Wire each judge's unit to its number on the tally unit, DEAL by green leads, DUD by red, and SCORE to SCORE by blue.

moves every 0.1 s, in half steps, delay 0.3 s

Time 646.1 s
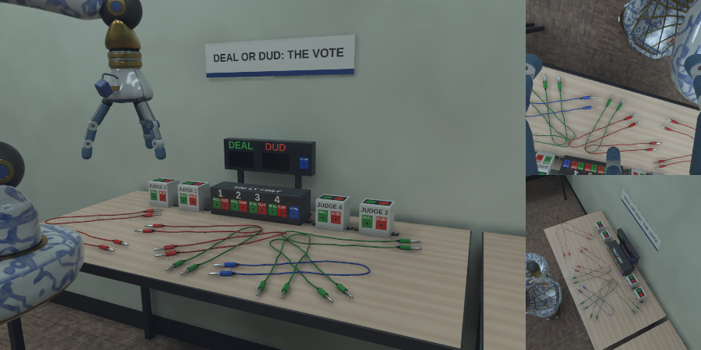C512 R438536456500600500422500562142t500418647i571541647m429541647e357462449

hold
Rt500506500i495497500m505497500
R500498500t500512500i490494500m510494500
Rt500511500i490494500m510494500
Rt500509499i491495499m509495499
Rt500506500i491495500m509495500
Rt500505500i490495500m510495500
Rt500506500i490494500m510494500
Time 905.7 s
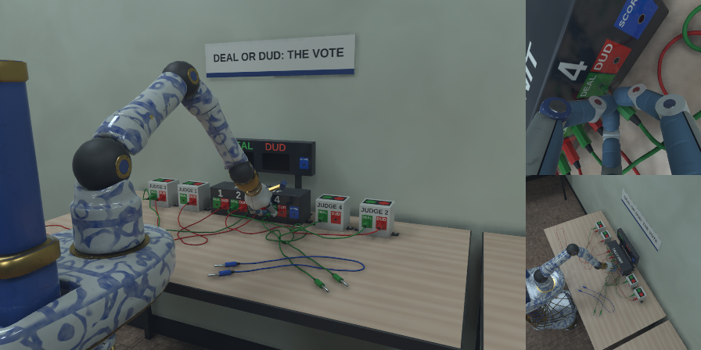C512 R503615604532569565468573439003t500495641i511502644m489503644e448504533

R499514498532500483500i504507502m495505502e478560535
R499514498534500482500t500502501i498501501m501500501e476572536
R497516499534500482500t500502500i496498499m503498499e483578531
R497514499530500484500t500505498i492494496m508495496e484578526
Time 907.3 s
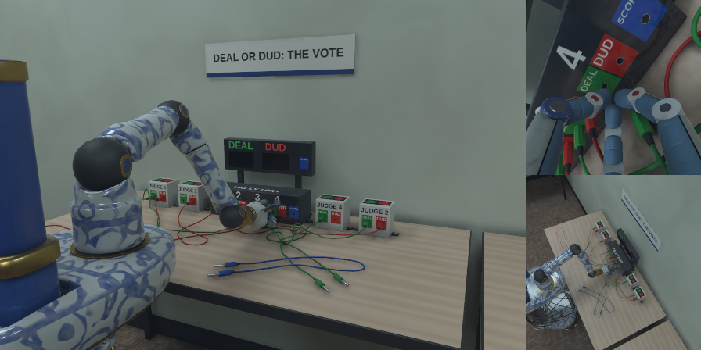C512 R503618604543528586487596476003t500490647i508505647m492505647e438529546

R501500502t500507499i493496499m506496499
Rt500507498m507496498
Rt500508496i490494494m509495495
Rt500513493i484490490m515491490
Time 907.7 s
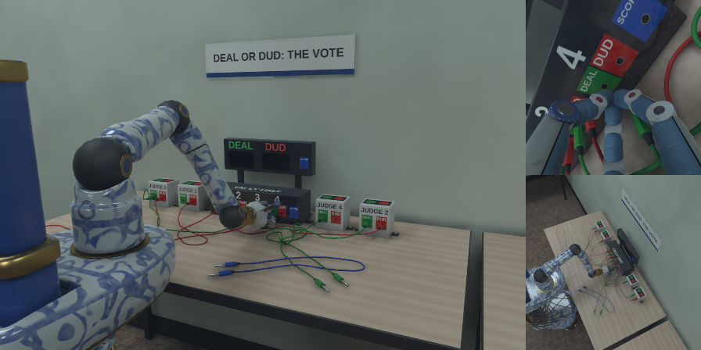C512 R503618605543527586487596476000t500493648i507504649m493504649e438529546

Rt500503498i497498497m503498497
Rt500502498
Ri498499497
Rt500503498i496498497m504498498
Rt500505498i494496497m506496497
Rt500506497i493495496m507495496
hold
Rt500505498i494496497m506496497
hold
R499500498t500501498i497498497m503498497
R498500497t500493498i505503498m495503498
R498500497t500487499i511506499m489506499
R498498497t500487500
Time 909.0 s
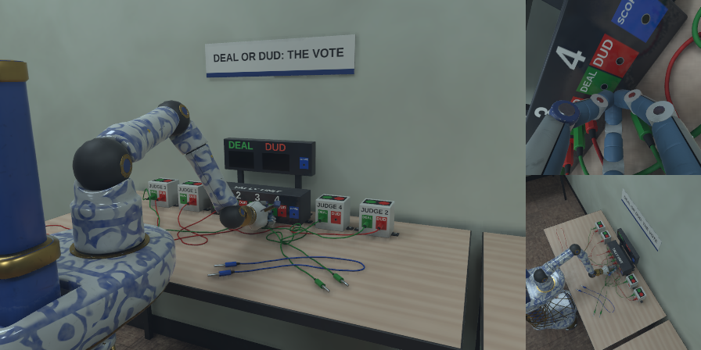C512 R503618605543528586487596476000t500493648i507504648m493504648e438529546

R498498497i508505500m489506500
R498500497t500497500i504502500m492504500
R495498489m494503500
R489496481
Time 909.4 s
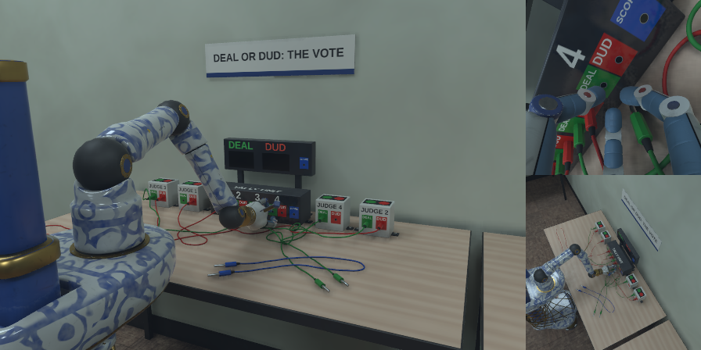C512 R502618604543528586487596476023t500480647i516510647m484509647e438529546

R486494473
R486494469
R489496476m501500500
hold
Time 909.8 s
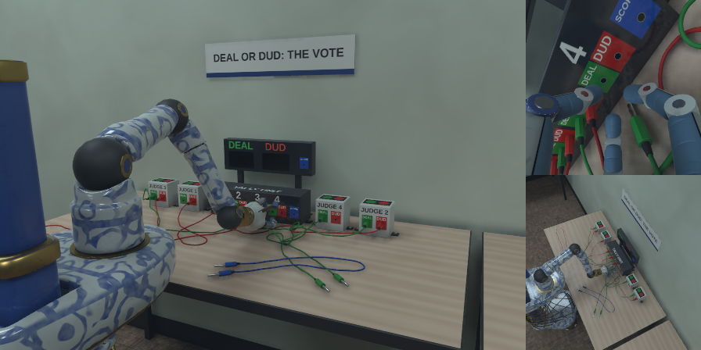C512 R500618600543528586487596476028t500479647i518510647m479512647e437527546

Rm503499500
hold
Rm502499500
hold
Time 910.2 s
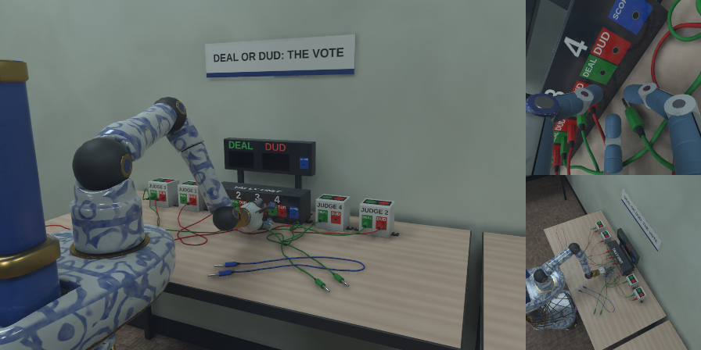C512 R499617597543528586487596476027t500479647i518510647m480512647e436527546

hold
R497492492491498504500
R494486485480494506500e498450487
R491482477472492509500e498434480
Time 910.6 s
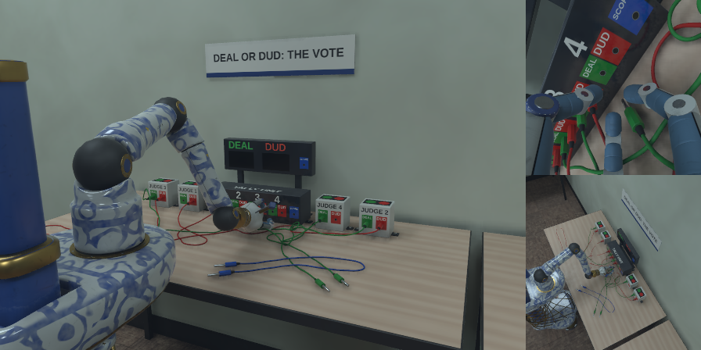C512 R499617597543528586487596476026t500479647i518510647m481511647e436527546

R490482475467490513500e499428474
R489484474466490514500e501428470
R489488474466490514500
R491494472466490514500
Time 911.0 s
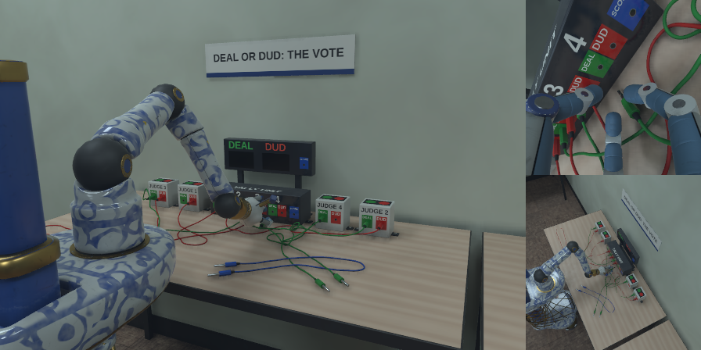C512 R497614593536546581483589458026t500479647i518510647m481511647e436514542

R489498474466490514500
R491500477467490513500
R494502480471492510500
R496500488483496507500
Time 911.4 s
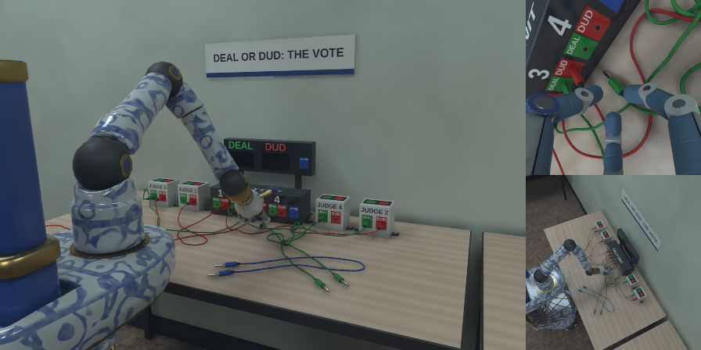C512 R494614587526565571479576438026t500479647i518510647m481511647e437504537

hold
hold
hold
R505514528500504500500
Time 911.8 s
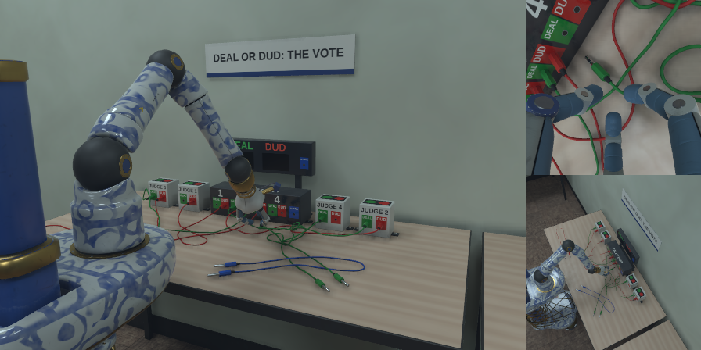C512 R493614583518577560477563426026t500479647i518510647m481511647e440497532

R510528554500506500500
R512534560500508500500
R511530551500508500500
R508524533
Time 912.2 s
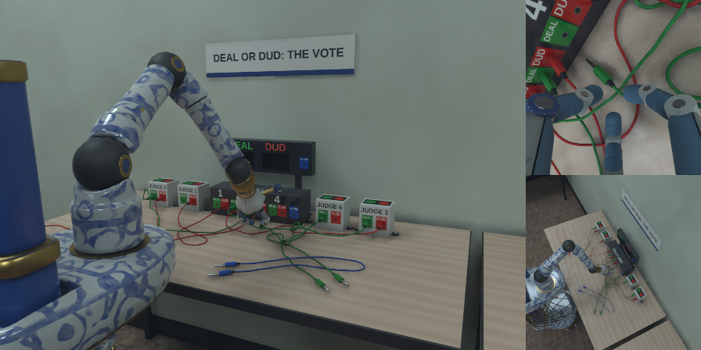C512 R494617589520578560476563426026t500479647i518510647m481511647e440501534

R505518518
R503514508
R502512503t500503500i498499500m501501501
R502510503t500502499i497499499m501502501
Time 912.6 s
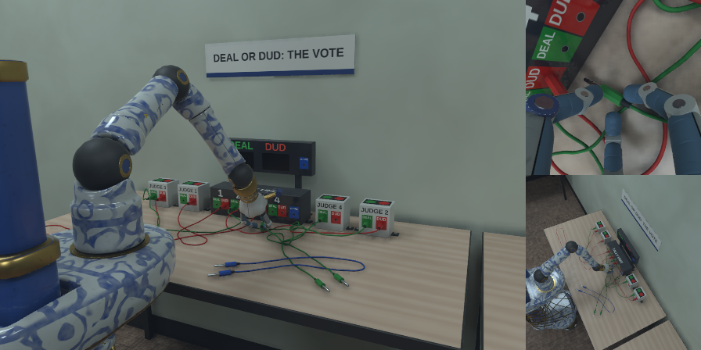C512 R496622597521578559473563427025t500479647i518510647m483509645e441507538

R502510503t500506498i492497497m505500499
R502510503t500508496i488496495m509498497
R502510503t500508497i488495495m510498497
hold
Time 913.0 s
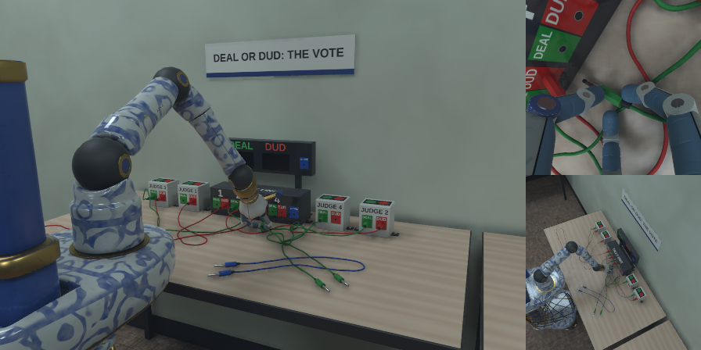C512 R496623597521578559473563427020t500482646i516507646m484506644e441508538

Ri495499498m506501499
Rt500500501i498501500m503503501
hold
R503500501
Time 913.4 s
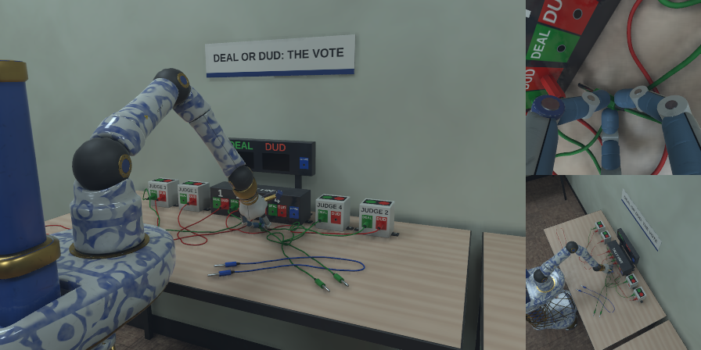C512 R496624597521578559473563427009t500488644i510504643m487503643e441508538

R503492501t500501500i497500499m504502500
R502476499i496499499
R502460499t500502499i495498498m506499498
R502462499t500503499i494498498m507498498
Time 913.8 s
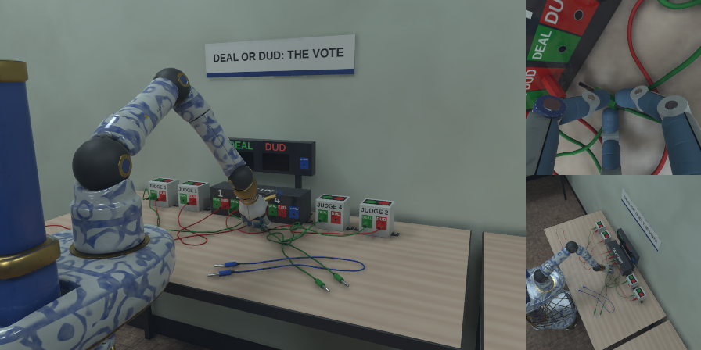C512 R496623597521578559473563427010t500488645i511505644m487505644e441507538

R500480500t500504499i493497497m508497497
Rt500502500i494498498m505499498
Rt500500501i496499499m504500499
Rt500499500i495499498m504499498
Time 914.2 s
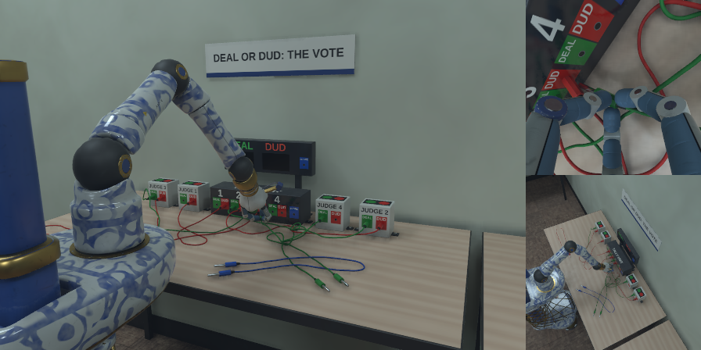C512 R496616597522578559473563427006t500490644i510504644m489505644e441502535

Rt500501499i494499497m505499498
Rt500502499i493498497m506498497
Rt500503499i492497496m507497496
Rt500503499i491497496m508497496
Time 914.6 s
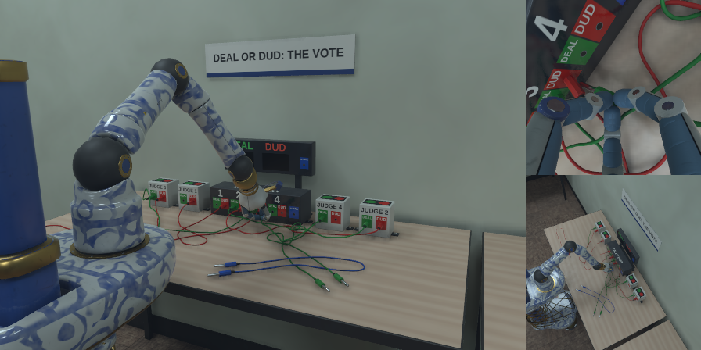C512 R496616597522578559473563427005t500491644i509503644m490505644e441502535

hold
Rt500500499i494499497m506499497
Rt500495502i500502500m500502500
hold
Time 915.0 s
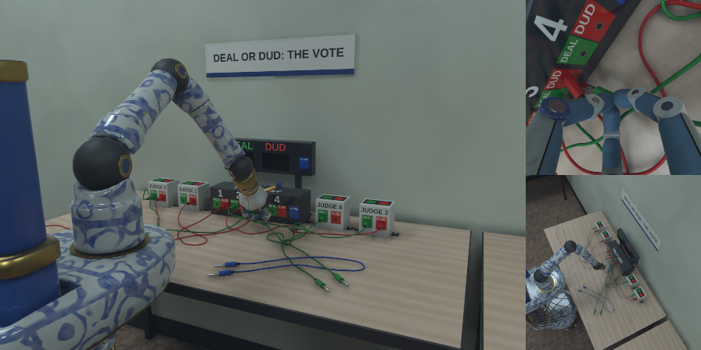C512 R496616597522578559473563427003t500493643i509503645m489504644e441502535

Rt500500501i496500498m504500499
Rt500506497i491496495m509496496
hold
Rt500499502i502501503m498501503
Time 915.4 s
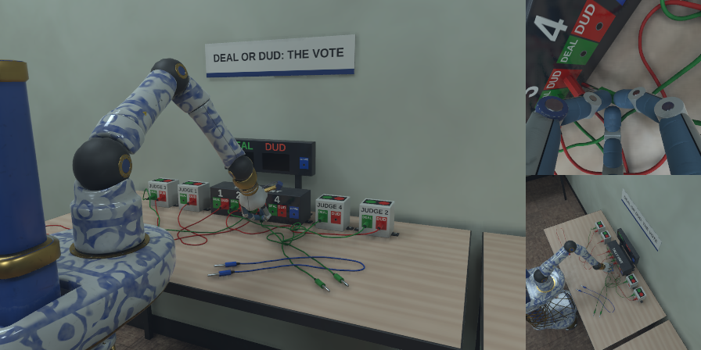C512 R496616597522578559473563427006t500489645i508504644m490505644e441502535

Rt500499503i502501504m498501504
Ri501501503m500501503
Rt500503501i498499501m503499501
R499500498500502500500t500505500i496498500m505498500
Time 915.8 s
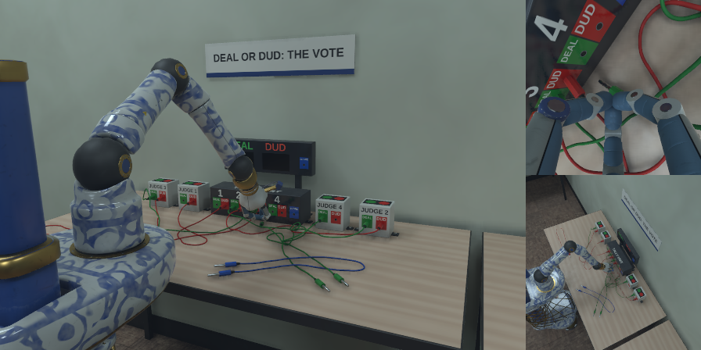C512 R496616597522578559473563427003t500490646i508504646m491505646e441502535

R490502490498520501500t500505500m505497500
R481504479495546503500t500504498i494497497m506496497
R475506474493560505500t500505497i493496496m507496496
R476508473495562506500t500506497m507496496
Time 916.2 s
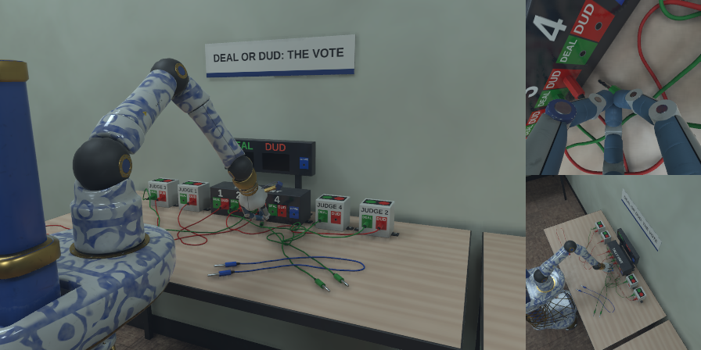C512 R496616597523578558471563428000t500492647i507504648m493505648e441502535

R476510473495562506500i493496497
R476510473493560505500
R482514481494542502500
R493520493496518501500
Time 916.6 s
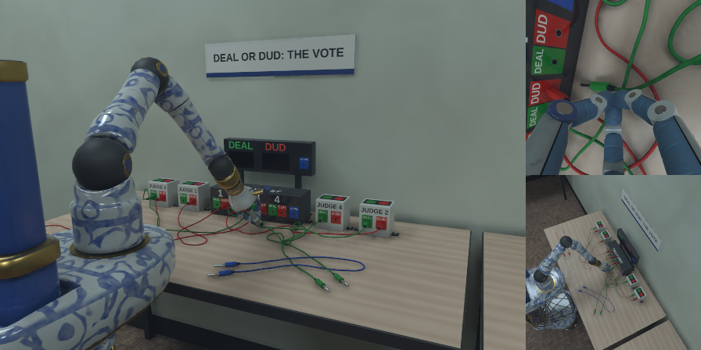C512 R491618590543582539438558447000t500493647i506504647m494504648e425501538

R499522498i493496496
R500514500
R498506501t500502498i496498497m503498497
Rt500493499i505503498m495502498
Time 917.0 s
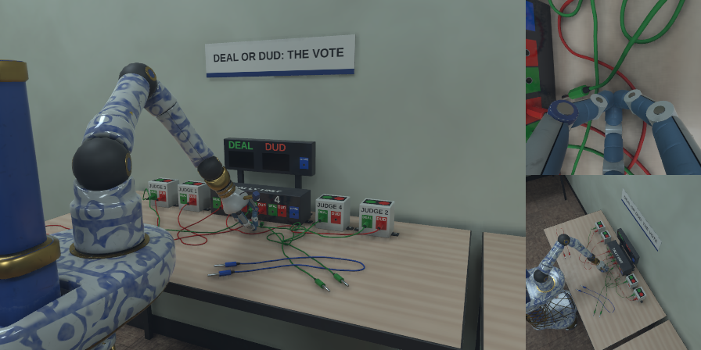C512 R489622587548583527428555458000t500493647i506504648m494504648e419505540

Rt500487499i511506499m489506499
Rt500487500i512507500m489506500
Ri509505501
Rm495503501
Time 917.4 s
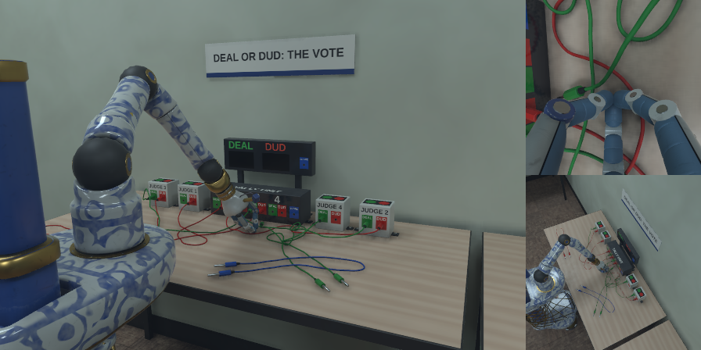C512 R489623587548583527428555458007t500487646i509506646m490506646e419506541

Ri504503501m496503501
hold
R498496497i504503501
R494488492m497503501
R485478481505486497500
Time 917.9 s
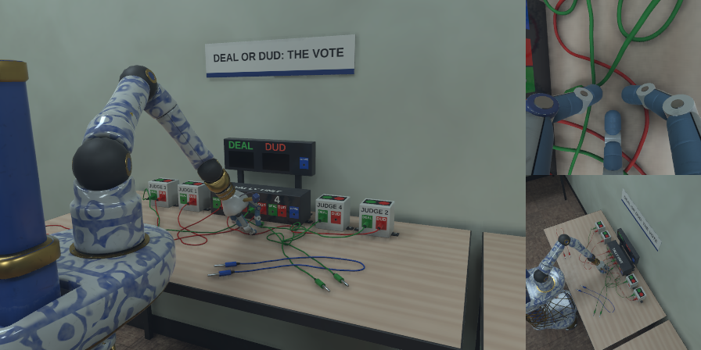C512 R489623587548583528428555458024t500479647i517509646m483509646e419506540

R473472468507468493500i499500500m501500500
R467468462508464490500
R469468466506468491500i498499500
R481478479504480495500m501499500
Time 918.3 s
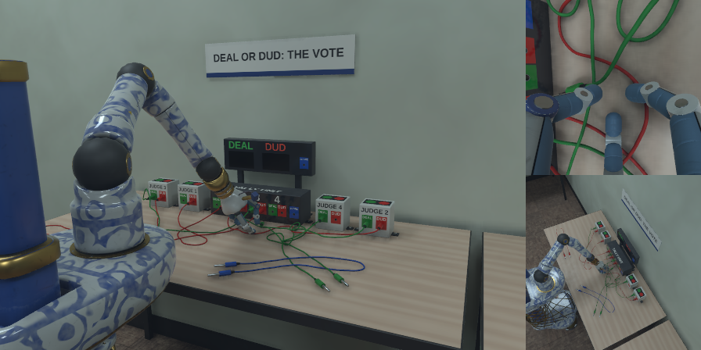C512 R487619584547582533432558454029t500479647i520511647m480512647e413502538

R494492492
hold
hold
R497458495
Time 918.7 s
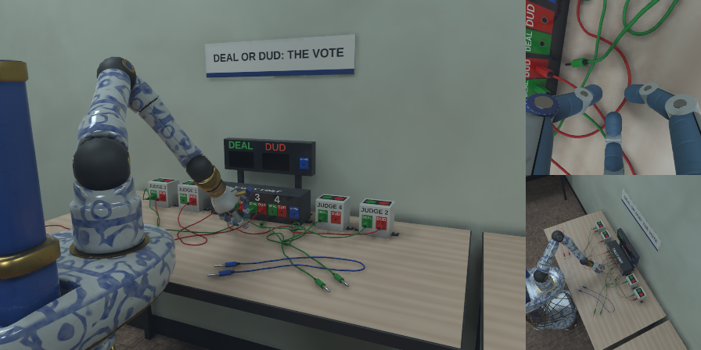C512 R481614579544578545445563445027t500479647i518511647m482511647e407500536

R492416491
R488400486
R489402488
R490400490
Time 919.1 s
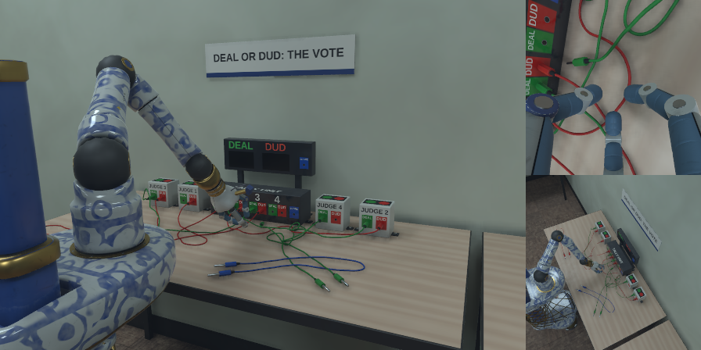C512 R481608578544578545445563445026t500479647i518511647m482510647e407492530

R492408488
R495444493
R499480498
R499498503
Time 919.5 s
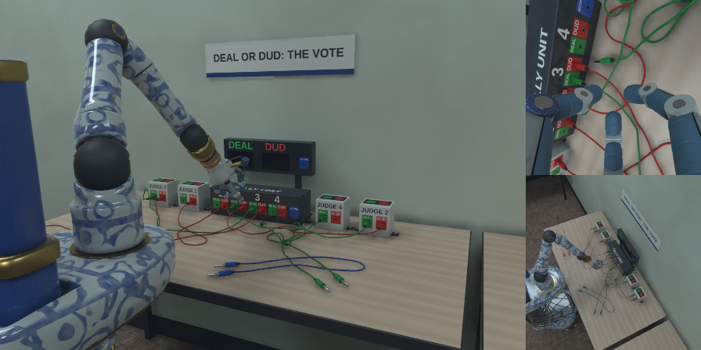C512 R478586576544578545445563445026t500479647i518511647m482510647e410474511

hold
hold
hold
R511518509500490500500
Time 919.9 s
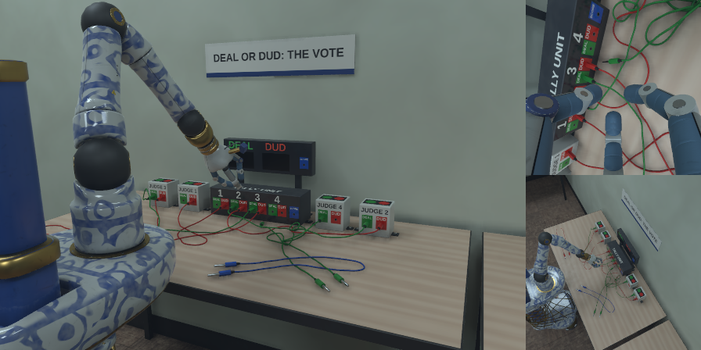C512 R478581575544578545445563445026t500479647i518511647m482510647e411472508

R526538521500480500500
R540554530500468500500
R545564537502456499500
R551572538502448499500e591558561
R552576540500446500500e599568556
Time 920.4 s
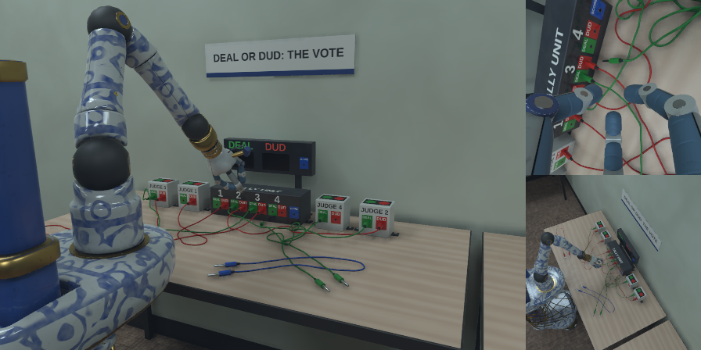C512 R481587578539578549451563439026t500479647i518511647m482510647e418477516

R548574542500448500500e591578551
R542572547501454502500e579586548
R529562546501470502500e555574537
R517548539502486499500
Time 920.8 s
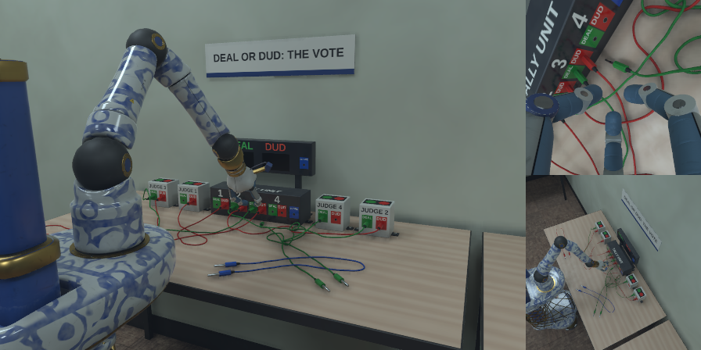C512 R490601586522578559474563427026t500479647i518511647m482510647e433487525

R506526523
R501506509
hold
hold
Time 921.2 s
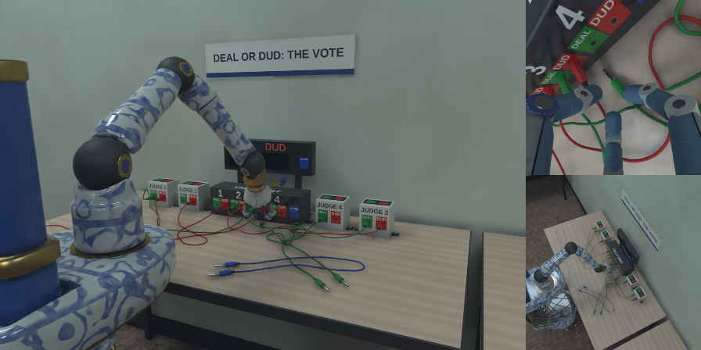C512 R496615597507578562491563423026t500479647i518511647m482510647e445504534

R500512507
R499526513499502503500
R500530510
R501526504
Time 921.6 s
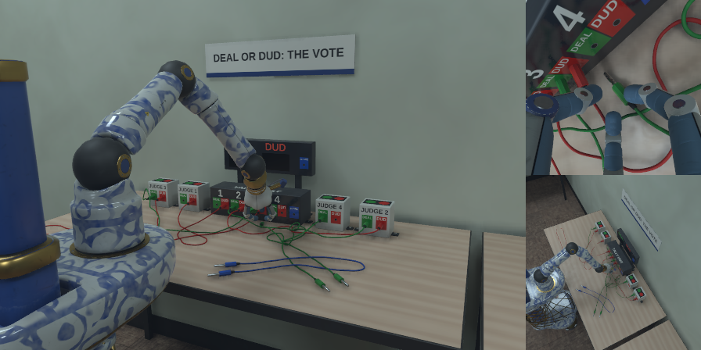C512 R496615597508577563491563423026t500479647i518511647m482510647e445505535

R499520503
R500516500
R500508500
Ri501501500m500502500
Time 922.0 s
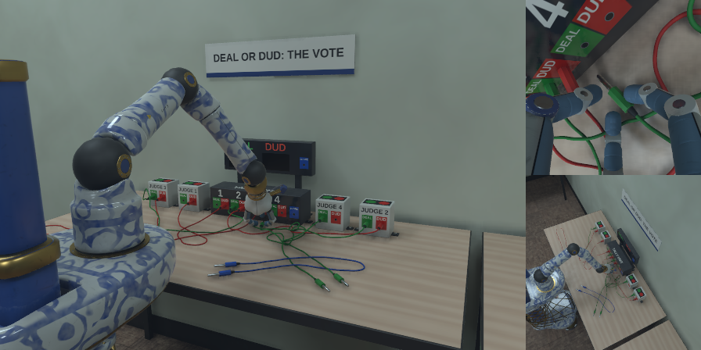C512 R496621599507578562490563423026t500479647i518511647m482510647e446508536

R500504500
Ri501502501m500503500
Ri501503501
R499504498500496500500m500504501
R496504498500492500500i502503501
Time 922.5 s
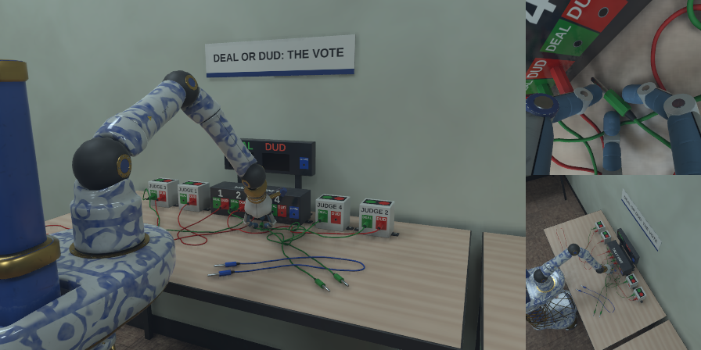C512 R496623599507578563490563423025t500479647i517509646m482508646e447510537

R496506498i502504501m501505501
R499508498t500503500i498502501m502502501
R500510500t500503499i497501499m503501499
R500510500t500506497i492498497m507498497
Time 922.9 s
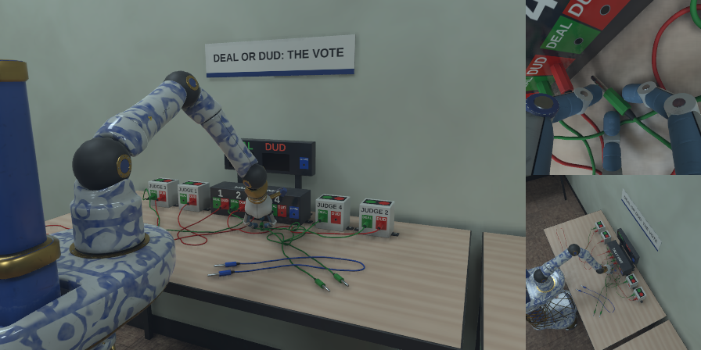C512 R496623599505577563492563423025t500479647i518508646m482508646e447510537

R498510501t500509496i488496495m512497495
Rt500508497m511497496
R500504500i492498497
hold
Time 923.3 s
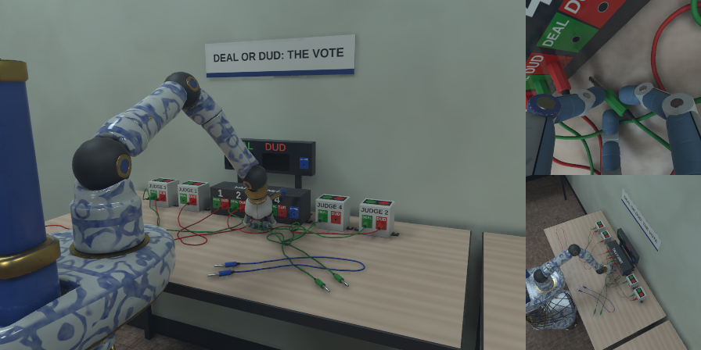C512 R496624599505578563492563423014t500485644i513505643m486504644e448511537

Rt500505498i492498497m510498496
R500502500
R502494499
R503484498
R505470489t500505498
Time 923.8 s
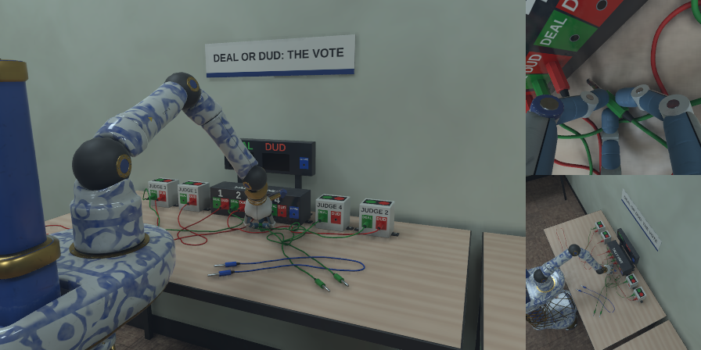C512 R496624599505577563492563423011t500486644i512504644m486504644e448511537

R506464481
R505474487i491497496m510497496
hold
R500500500
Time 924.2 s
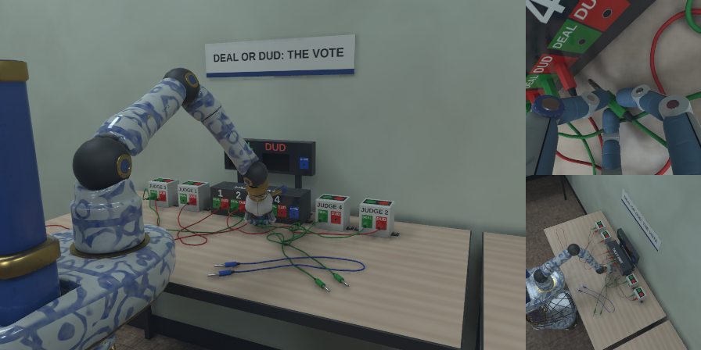C512 R497618597505578563492563423011t500487644i512505644m487505644e447506535

hold
R500500500500502500500t500503499m511497495
R501498502502512499500i490496495
R499494503505522497500m512496494
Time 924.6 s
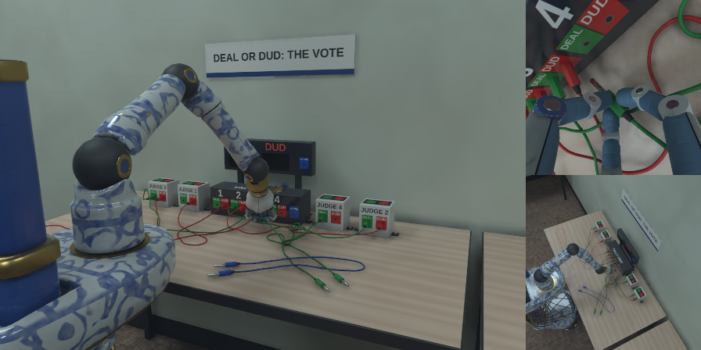C512 R497617596505578563493563423009t500489643i512505644m487505645e447505535

R499494503505528497500
R501494502505530497500t500503498
R501496502506530498500
R501494502506530498500
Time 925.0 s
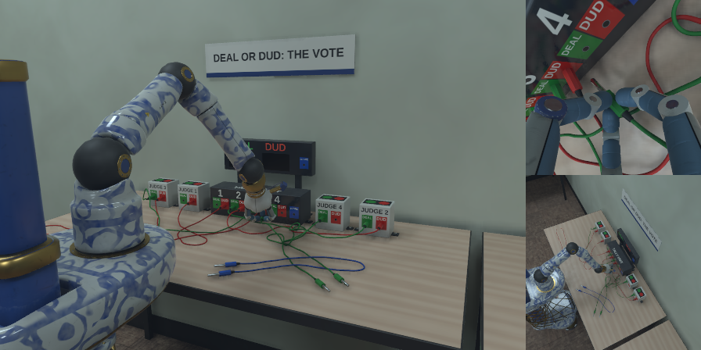C512 R497617597515576563483565426009t500490644i512504644m487504645e443504535

R501496502505530497500
R501494504505528497500
R499496503503516498500i489497495
R500498500502506499500
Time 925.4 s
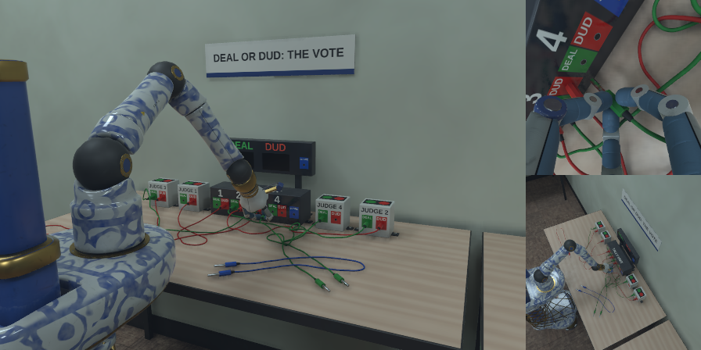C512 R498615597530573561468568434008t500490643i512504644m487504645e436504538

hold
hold
hold
hold
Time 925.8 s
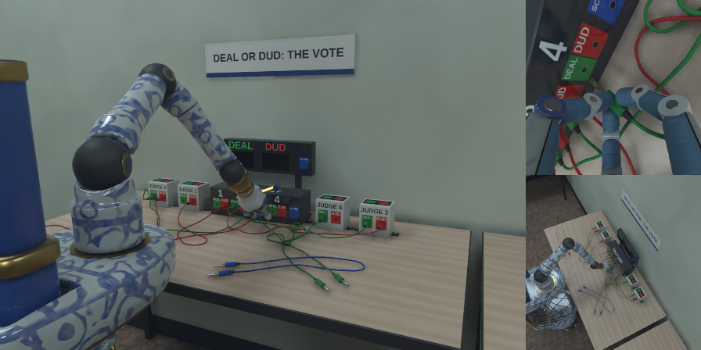C512 R498615597535572560464570438008t500490643i512504644m487504645e432505539

R506500508497502492500
R510500515494502485500t500502499
R509500516493502483500
R507500514494502485500
R505500514496500491500
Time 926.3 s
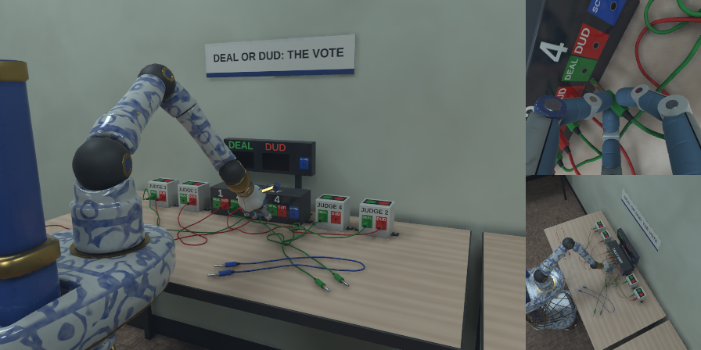C512 R499615598537571559465570438008t500490643i512504644m487504645e430506540

R504498517499500496500
R505498514
R504500509
hold
